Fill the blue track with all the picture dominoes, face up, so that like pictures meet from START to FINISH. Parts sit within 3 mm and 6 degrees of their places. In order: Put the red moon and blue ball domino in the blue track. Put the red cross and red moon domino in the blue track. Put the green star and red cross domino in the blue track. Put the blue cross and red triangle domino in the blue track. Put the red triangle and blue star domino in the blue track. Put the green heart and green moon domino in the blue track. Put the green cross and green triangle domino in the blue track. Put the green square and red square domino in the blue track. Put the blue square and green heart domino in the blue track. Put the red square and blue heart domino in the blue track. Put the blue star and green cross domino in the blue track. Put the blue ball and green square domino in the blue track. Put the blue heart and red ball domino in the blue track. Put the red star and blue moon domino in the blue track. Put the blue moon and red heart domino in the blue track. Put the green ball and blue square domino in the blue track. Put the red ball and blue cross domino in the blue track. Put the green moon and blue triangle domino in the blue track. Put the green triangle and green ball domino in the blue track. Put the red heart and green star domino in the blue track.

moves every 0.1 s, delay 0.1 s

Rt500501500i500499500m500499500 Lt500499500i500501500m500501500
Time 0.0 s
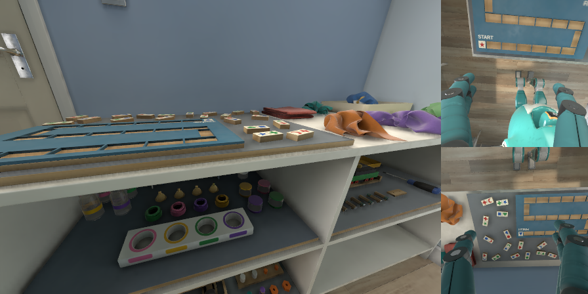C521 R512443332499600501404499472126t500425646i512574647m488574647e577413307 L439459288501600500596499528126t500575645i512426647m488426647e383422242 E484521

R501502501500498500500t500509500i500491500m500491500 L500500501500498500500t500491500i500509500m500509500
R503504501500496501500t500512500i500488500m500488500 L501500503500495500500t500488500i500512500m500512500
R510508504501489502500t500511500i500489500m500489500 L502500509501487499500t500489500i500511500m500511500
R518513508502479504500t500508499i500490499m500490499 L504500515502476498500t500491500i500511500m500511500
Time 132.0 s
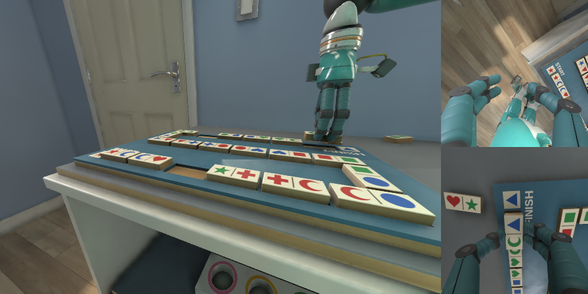C518 R554517331500600500465500406025t500478646i512520646m488519647e615460286 L411479301500600500585500552045t500531645i512470647m488470647e366448247 E506517

R500507501500497500500
R500508501
R501507500
R501506500
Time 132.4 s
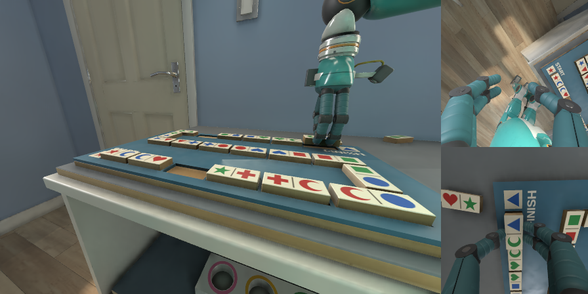C518 R554520331500600500467500405025t500478646i512520646m488519647e614461286 L411479301500600500585500552045t500531645i512470647m488470647e366448247 E506517

R500505500
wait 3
Rt500506498i500496499m500495499
R500501500t500499500i500499500m500499500
Rt500498500i500502500m500502500
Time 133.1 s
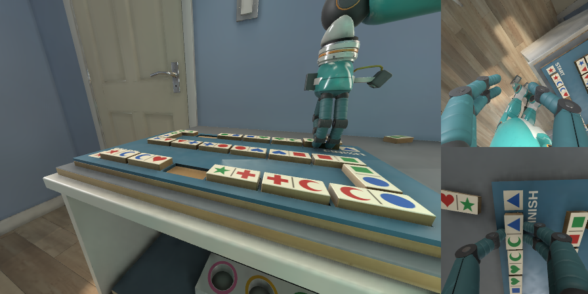C518 R555521331500600500467500405025t500478645i512520646m488520647e615462286 L411479301500600500585500552045t500531645i512470647m488470647e366448247 E506517

R500500500500499500500t500497500i500503500m500503500
Rt500497500i500504500m500504500
R500499500t500492500i500508500m500510500
R501494500
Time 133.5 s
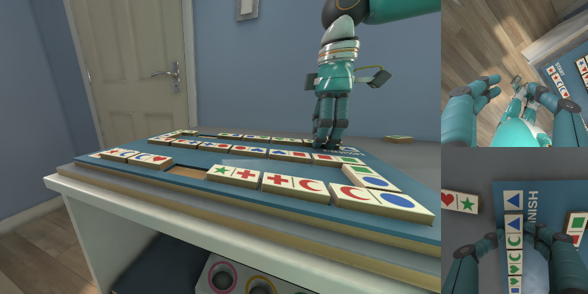C518 R555521331500600500468500405031t500475646i512523647m488522647e615462286 L411479301500600500585500552045t500531645i512470647m488470647e366448247 E506517

R502488501t500495500m500506500
R510484504500498500500t500499500
R522484507500495500500
R537490512500492500500
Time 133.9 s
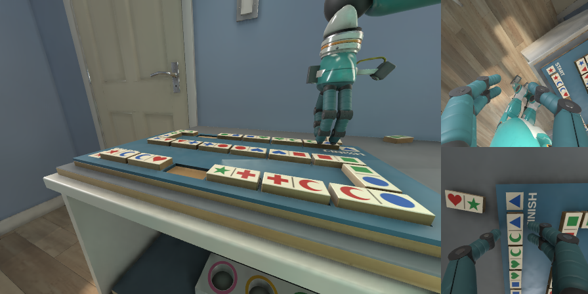C518 R556517332500600500469500405044t500469646i512530647m488530647e615460285 L411479301500600500585500552045t500531645i512470647m488470647e366448247 E506517

R548497516500489500500
R555500518500488500500
R556500519500487500500
R557500519500487500500e508498489
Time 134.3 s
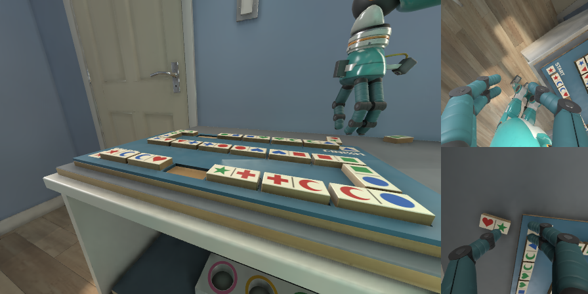C518 R575514339500600500484500401044t500469646i512530647m488530647e621459279 L411479301500600500585500552045t500531645i512470647m488470647e366448247 E506517

R557500519500487500500e506499492
R556499519501487500500e503500496
R556500518500486499500
R556500519500486499500
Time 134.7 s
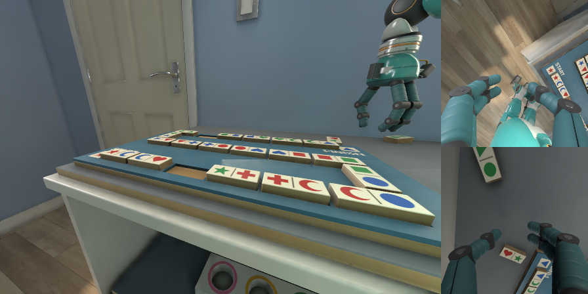C518 R600514347499600500503500400044t500469646i512530647m488530647e624459276 L411479301500600500585500552045t500531645i512470647m488470647e366448247 E506517

R553501518501487499500
R544505515501490499500
R532511511500493499500
R517514506500495499500
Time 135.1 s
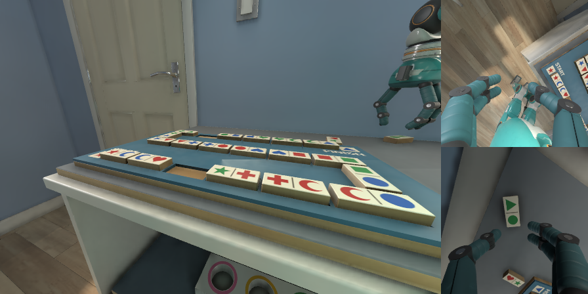C518 R622515355500600500520500402044t500469646i512530647m488530647e621461280 L411479301500600500585500552045t500531645i512470647m488470647e366448247 E506517

R506513502
R501507501
hold
R500500500
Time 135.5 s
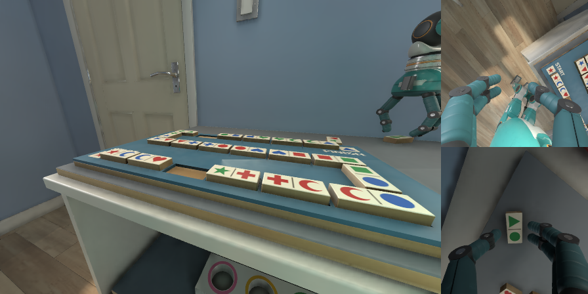C518 R626520356500600500525500403044t500469646i512530647m488530647e619464282 L411479301500600500585500552045t500531645i512470647m488470647e366448247 E506517

hold
R500501500t500504500i500496500m500495500
R499507500500501501500t500505500i500495500m500494500
R499513500t500505500i500495500
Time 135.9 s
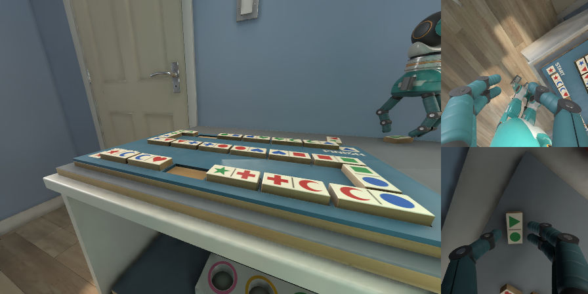C518 R626521356500600500524500403041t500471646i512529647m488528647e619464282 L411479301500600500585500552045t500531645i512470647m488470647e366448247 E506517

R499512500500501500500t500505500i500495500m500494500
R499507500t500505500i500495500m500494500
Rt500505500i500495500m500494500
Rt500505500i500495500m500494500
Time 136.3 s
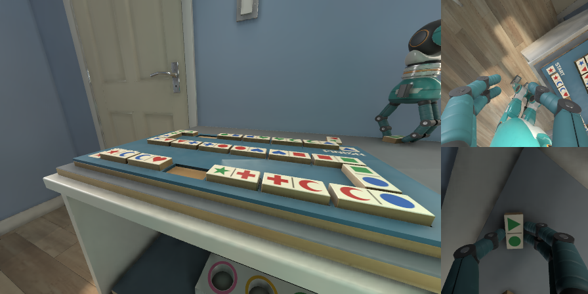C518 R626525356500600500523500403029t500477646i512523647m488521647e620466282 L411479301500600500585500552045t500531645i512470647m488470647e366448247 E506517

Rt500500499i500495500m500499500
R500499500t500504499i500498499m500497499
R500493500t500508497i500495498m500494497
R498485500500499500500t500513496i500493497m500491497
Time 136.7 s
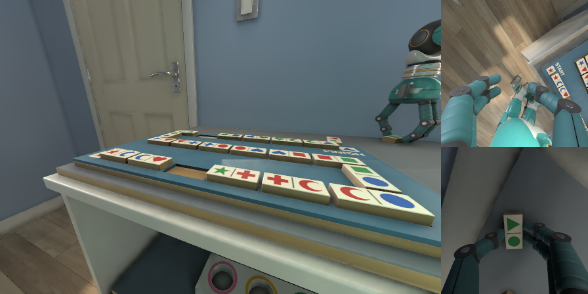C518 R626524356500600500523500403027t500477646i512521647m488520647e620466282 L411479301500600500585500552045t500531645i512470647m488470647e366448247 E506517

R490478500500494500500m500491497
R478476500500488500500
R461483500500480500500
R448491501500472500500
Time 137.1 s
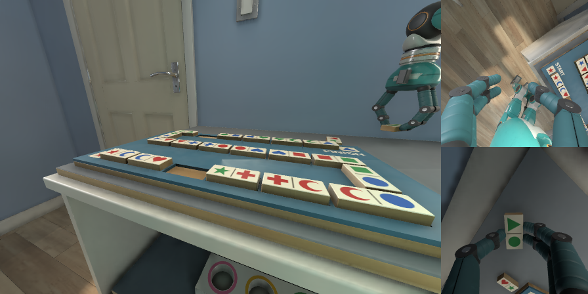C518 R617515356500600500540500408025t500478645i512520646m488520647e620462281 L411479301500600500585500552045t500531645i512470647m488470647e366448247 E506517

R440497501500468501500
R438499501500466501500e490498511
R437501500499466501500e486497513
R438501500499466500500
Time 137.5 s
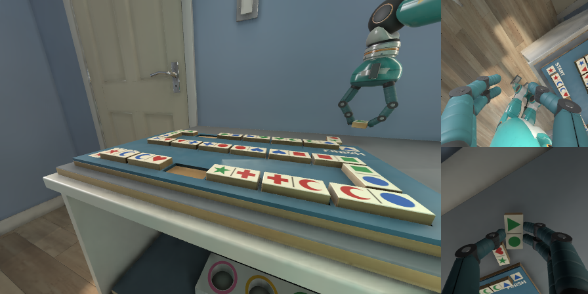C518 R594514356500600500575500433025t500478645i512520646m488520647e617461284 L411479301500600500585500552045t500531645i512470647m488470647e366448247 E506517

R438500501500467500500
R438501501500467501500
R438500501500466501500
R438500501500466501500
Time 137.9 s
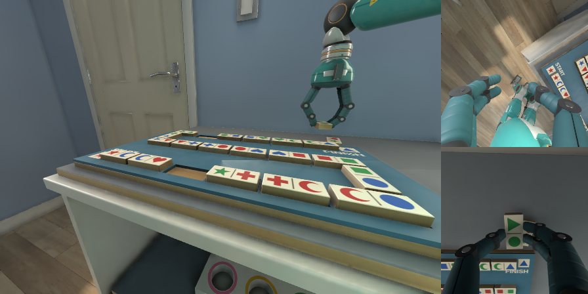C518 R567515356500600500597500477025t500478645i512520646m488520647e608462291 L411479301500600500585500552045t500531645i512470647m488470647e366448247 E506517

R437499501500467500500
R438499501500467500500
R438500501500467500500
R438501501500467501500
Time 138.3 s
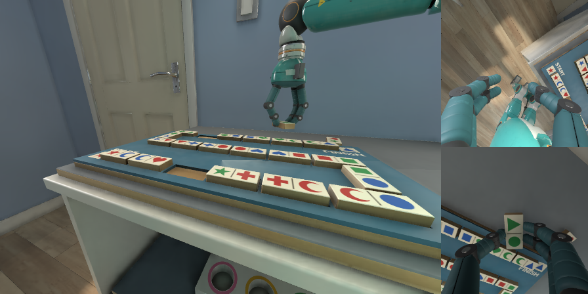C518 R536515356500600500594500533025t500478645i512520646m488520647e589463302 L411479301500600500585500552045t500531645i512470647m488470647e366448247 E506517

R438500501500466501500
R438499501500466500500
R438499501500466500500
R439500501501467500500
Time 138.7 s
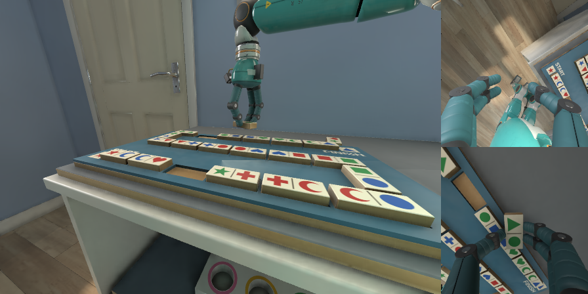C517 R513513351500600500572500569025t500478645i512520646m488520647e572462301 L410478298500600500586500551045t500531645i512470647m488470647e365447245 E506517

R447503501501471500500
R457505501500477500500
R474506500500486501500
R488505500501493501500
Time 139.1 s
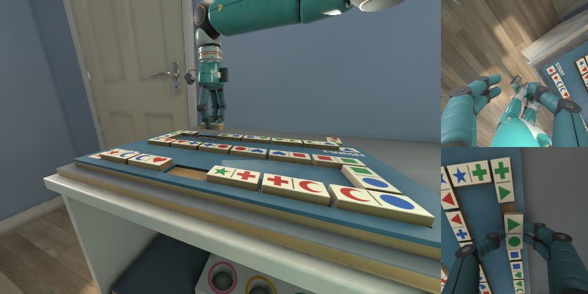C518 R492516355500600500539500592025t500478645i512520646m488520647e550463307 L411479301500600500585500552045t500531645i512470647m488470647e366448247 E506517

hold
R499501500
hold
hold
R500505499500499500500
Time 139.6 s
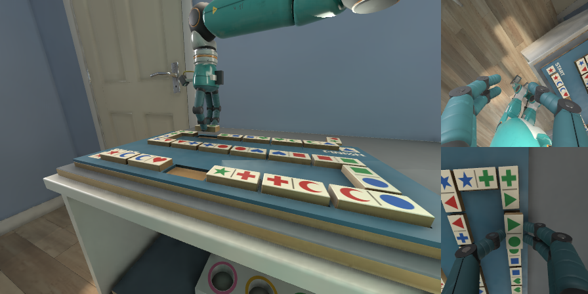C518 R490517355499600501535500594025t500478645i512520646m488520647e547464306 L411479301500600500585500552045t500531645i512470647m488470647e366448247 E506517

R500509498500497500500
R500510498
R500508499
R500507500
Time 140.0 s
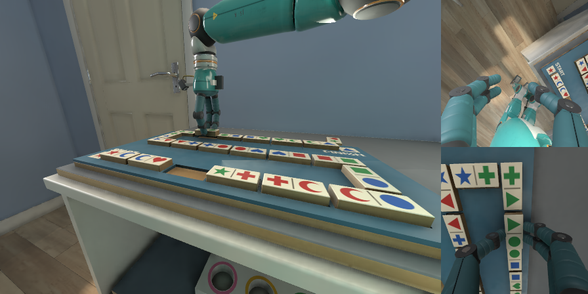C518 R490520355499600501533500594025t500478645i512520646m488520647e548465306 L411479301500600500585500552045t500531645i512470647m488470647e366448247 E506517

R500505500
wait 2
Rt500508497i500494498m500493498
R500500500t500503499i500498499m500498499
Rt500499500i500501500m500501500
Rt500498500i500502500m500502500
Rt500497500i500503500m500503500
